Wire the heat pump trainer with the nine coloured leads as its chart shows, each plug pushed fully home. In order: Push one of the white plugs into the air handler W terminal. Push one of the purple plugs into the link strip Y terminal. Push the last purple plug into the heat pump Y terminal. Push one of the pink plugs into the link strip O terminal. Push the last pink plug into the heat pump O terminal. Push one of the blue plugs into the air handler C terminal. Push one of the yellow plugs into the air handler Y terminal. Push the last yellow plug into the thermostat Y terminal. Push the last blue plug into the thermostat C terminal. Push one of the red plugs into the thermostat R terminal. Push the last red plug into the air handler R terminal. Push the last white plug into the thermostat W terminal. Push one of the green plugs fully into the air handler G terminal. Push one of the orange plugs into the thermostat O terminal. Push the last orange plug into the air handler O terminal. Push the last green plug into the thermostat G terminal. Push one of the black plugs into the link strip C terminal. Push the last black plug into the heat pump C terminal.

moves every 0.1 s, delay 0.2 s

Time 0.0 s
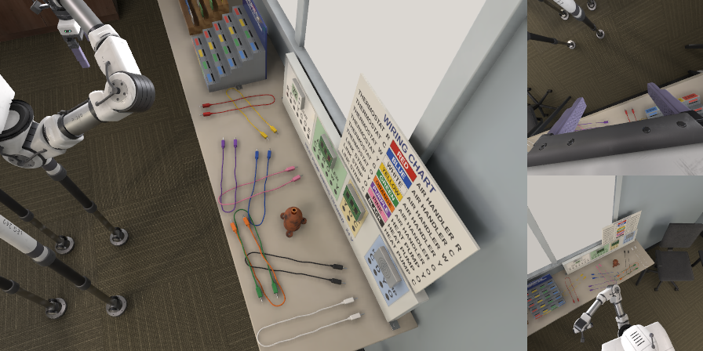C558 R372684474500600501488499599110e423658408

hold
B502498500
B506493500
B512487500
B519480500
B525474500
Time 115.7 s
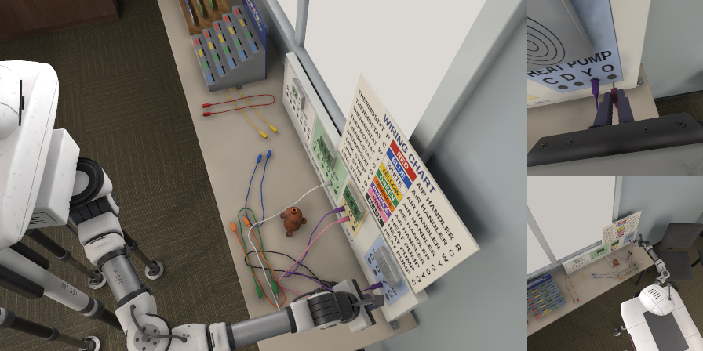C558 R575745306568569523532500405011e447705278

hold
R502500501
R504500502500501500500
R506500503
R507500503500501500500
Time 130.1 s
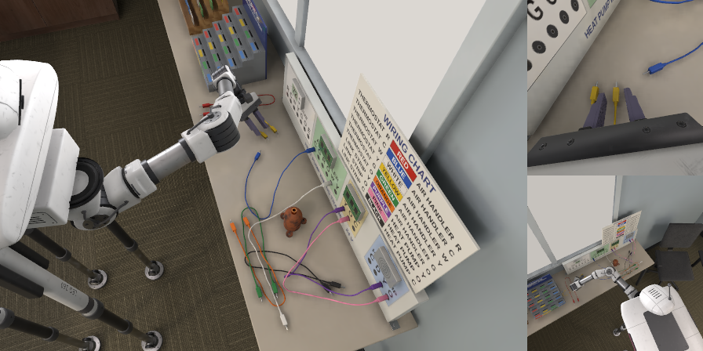C558 R502760460556571457439500420032e474686401

R501501499500505500500
R503502499500510500500
R503505498500513500500
R503507498500513500500
R502507499500509500500
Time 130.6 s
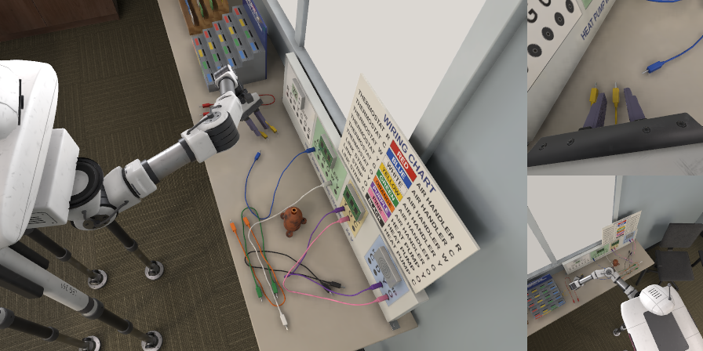C558 R503761459553571453434500425032e473688402

R501506500
R500504500500501500500
hold
hold
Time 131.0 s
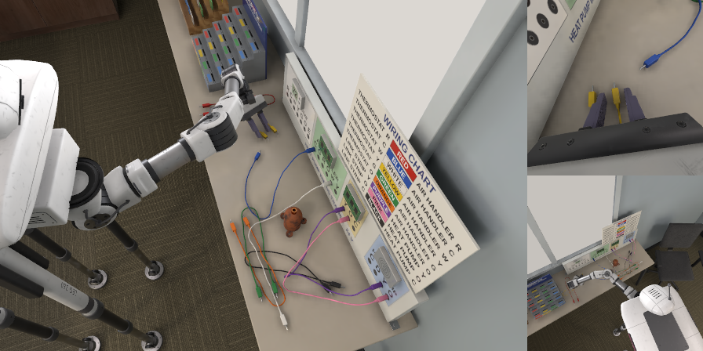C558 R504764459546571446424500435032e472692405

hold
R500499500500500500468
hold
hold
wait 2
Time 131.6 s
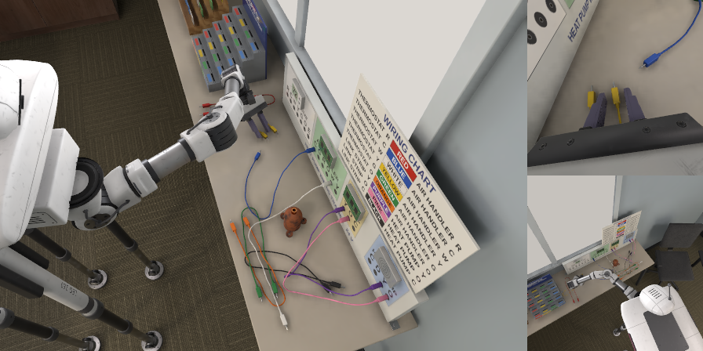C558 R504764459546571446424500435025e472692406

hold
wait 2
R501494499
R501487498500499500500
R503476493500497500500e503476491
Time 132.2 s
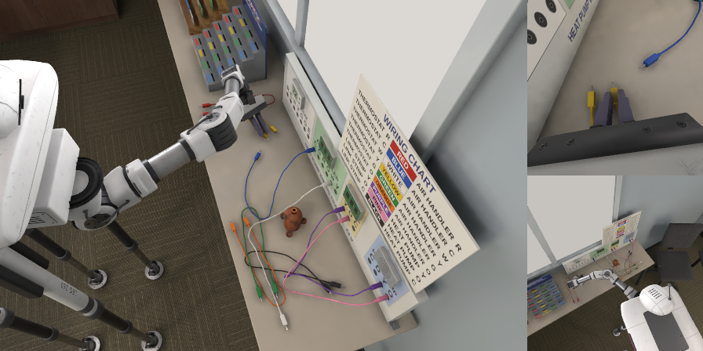C558 R504764459546571446424500435011e472692406

R506467487500494500500e505464482
R510461480500491500500e508460472
R513460474500489500500
R516461470499487500500e510466455
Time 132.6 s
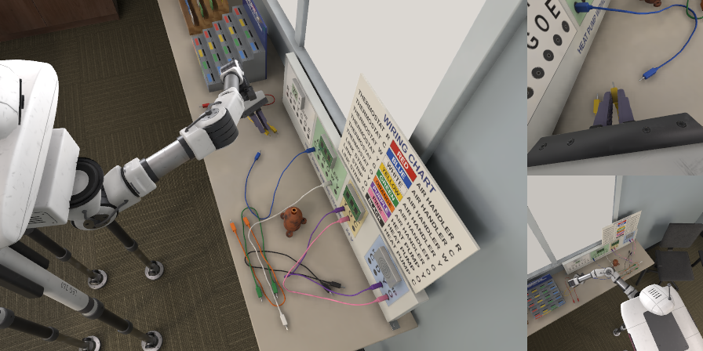C558 R506754456549571449427500431011e473682401

R517464467499486500500e509471450
R519473464499485500500e507474446
R520482461499483500500e509487440
R521493460500482500500e513507433
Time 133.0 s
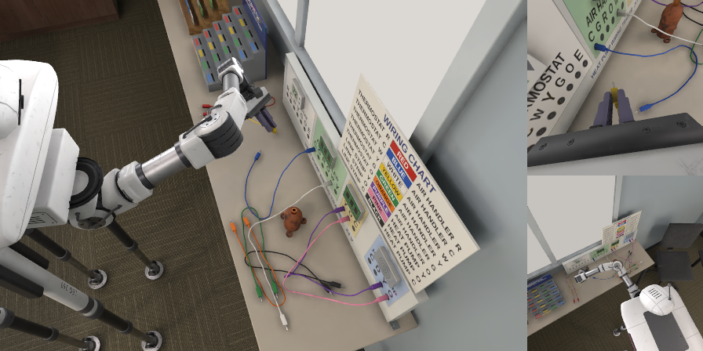C558 R512737443558570459442500418011e478667382

R522500459500482500500e510515430
R522503459500482500500e505520430
R521504459500482499500e496513431
R521504458500481499500
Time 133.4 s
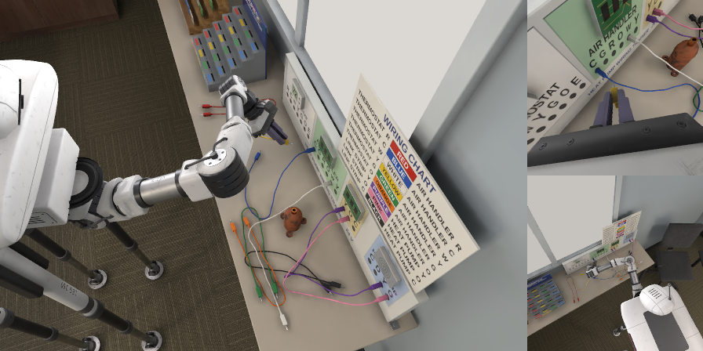C558 R521733426567570476466500406011e482667353

R521504458500481500500
R521504459500481500500
R521505459500481500500
R521505459500482500500e470504447
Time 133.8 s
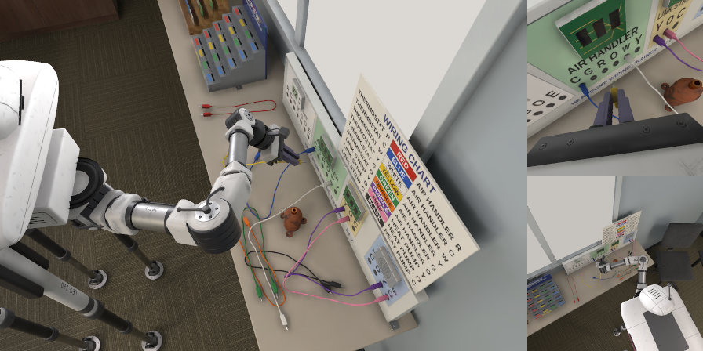C558 R531734407572570496494500400011e478670324

R521506461501483500500e470504455
R520511469501485499500e477508467
R519516479500489499500
R518518490500494500500
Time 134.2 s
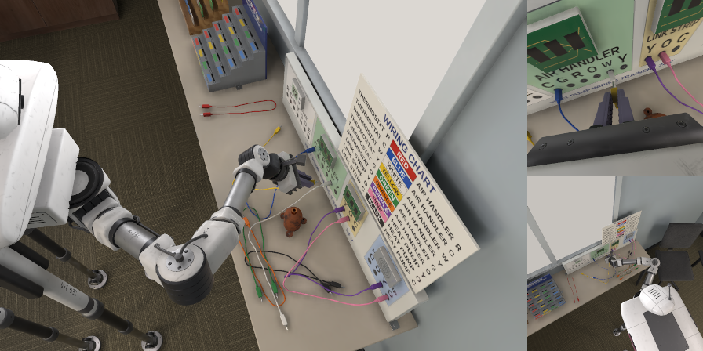C558 R540736390570569515521500402011e465672301

R515516499
R510510502
R506504502
R503500501500500500500
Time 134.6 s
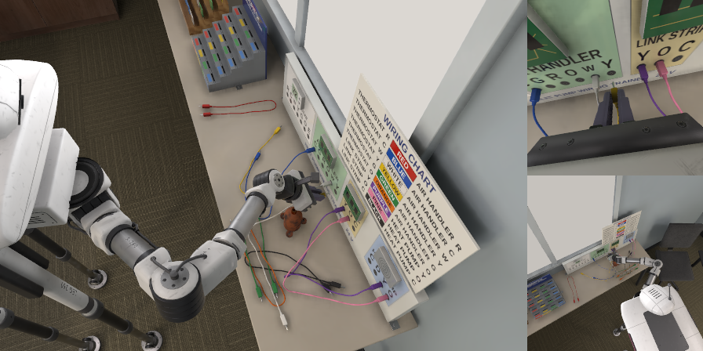C558 R548744384568569523532500405011e464677297

hold
hold
hold
hold
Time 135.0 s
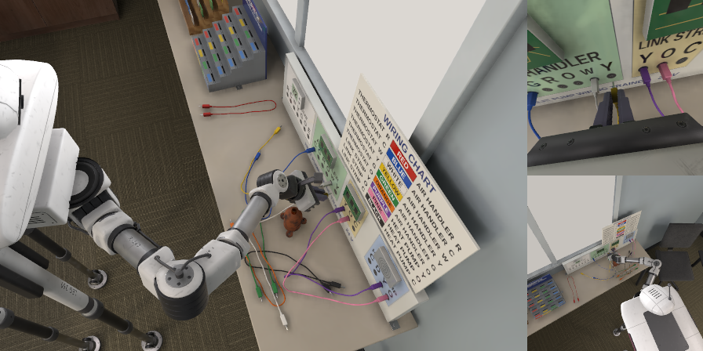C558 R550744385569569523532500405011e465678297

R502500501
R505500502
R507500503500501500500
R508500503
R508500503
R509500503
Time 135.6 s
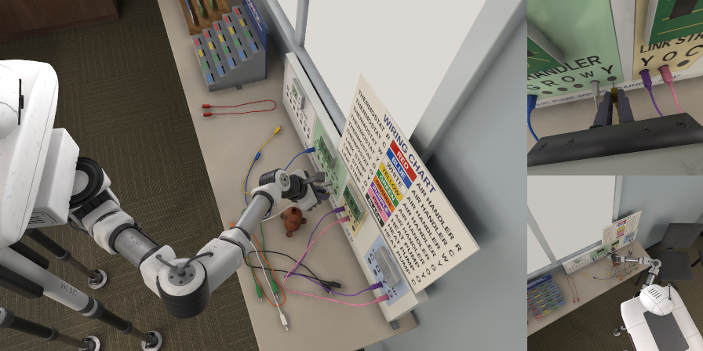C558 R551744386569569523531500405011e466678299

R512500504e506499508
R512501504
R511501503
R511501503
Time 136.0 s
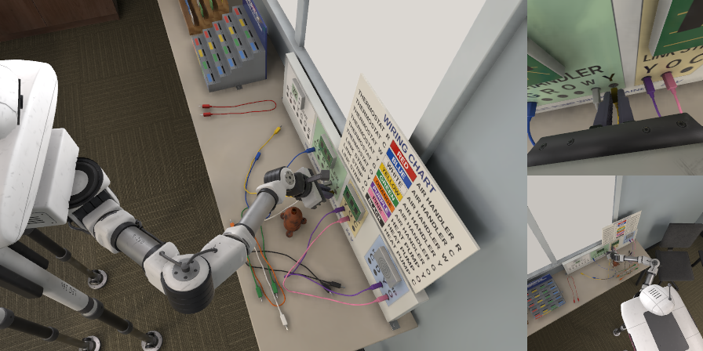C558 R554744387568569522531500405011e468678301

hold
hold
R504501501501500498517
R502501500
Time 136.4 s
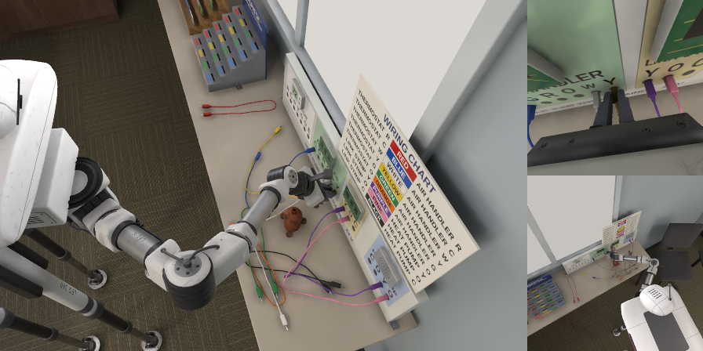C558 R556744387568570522531500405011e468678302

R501500500
R501500500500500499500
hold
R500500500
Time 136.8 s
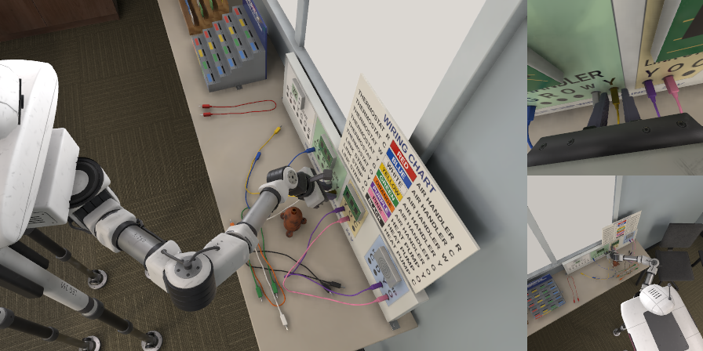C558 R556744387569569523531500405028e468678302

hold
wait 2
R497494500500500500504
R494488501500499500500
R490483507500498500500
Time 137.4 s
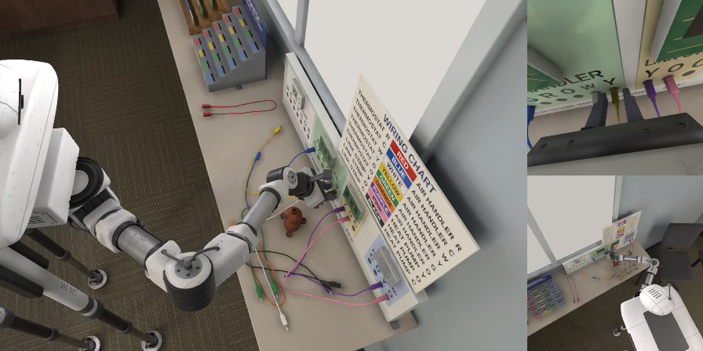C558 R556744387569569522531500405028e468678302

R485482515500496500500
R481487529500493500500e502487509
R479494540500490501500
R478498547500489501500
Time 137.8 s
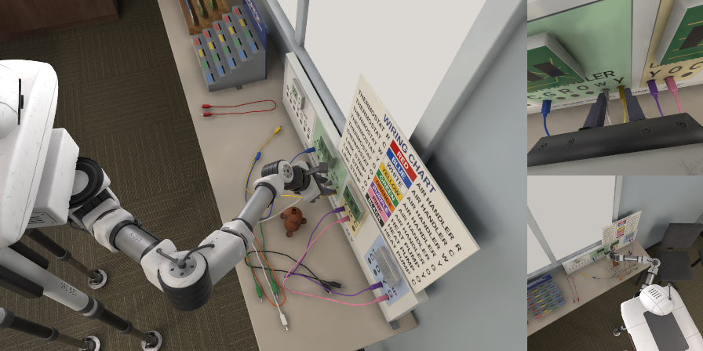C558 R553739389568569524533500406032e467674301

R478500549500489500500
R477501549500488500500e514500523
R477501549500488501500e514498526
R478501549500488501500e514500526
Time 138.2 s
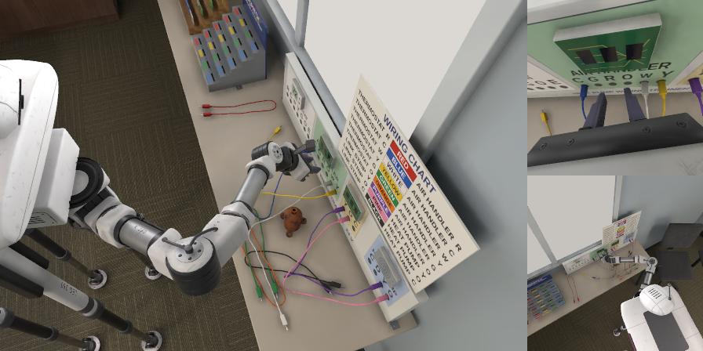C558 R543736407564569534547500412032e471673309

R478501549500488500500
R477504548500488500500
R477506548500489500500
R478509547500489500500e512505532
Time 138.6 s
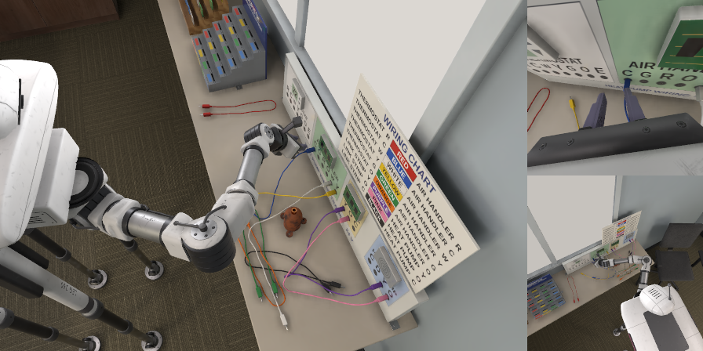C558 R532737431555570545564500423032e477673320

R479513546500489501500
R481519542499490501500
R483525536500491500500
R488530525500493500500
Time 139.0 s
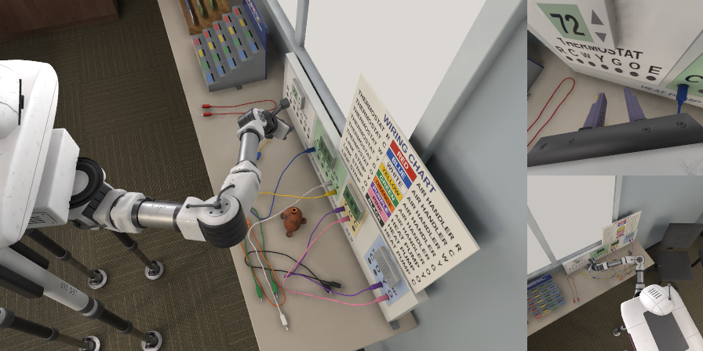C558 R522741452546570554576500435032e483676334

R492532515500496500500
R496528507e504520509
R499523502e502513503
R501514500
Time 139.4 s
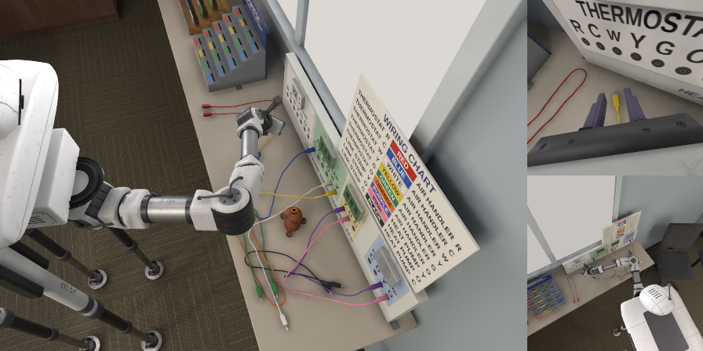C558 R517753464540571558582500443032e487686344

R500506500
hold
R500500500
hold
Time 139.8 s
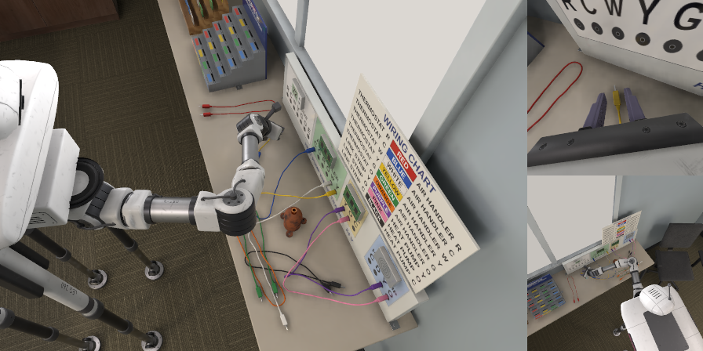C558 R516760465540571558582500443032e487690345

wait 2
R500505500500501500500
R500509499500502500500
R500509499
R500506500500501500500
